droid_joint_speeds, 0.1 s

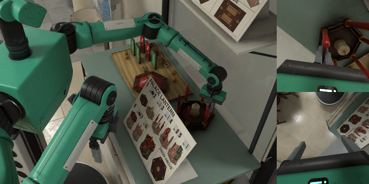R joints 100 47 -66 117 -68 114 -104, 455 -208 1308, 0 0 -100, 0 100 0, 110. L joints 87 39 -108 64 97 -70 98, 726 366 946, 0 0 -100, -96 27 -1, 5. Torso joints 741. Base. Camera 733 -708 2064, -23 68 -70, 95 31 -2

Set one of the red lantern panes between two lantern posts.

[0.00, 0.00, 0.00, 0.00, 0.00, 0.00, 0.00, 0.00, -0.04, -0.01, 0.00, -0.02, -0.01, 0.03, 0.00, 1.00, 0.000, 0.000, 0.000, 0.00]
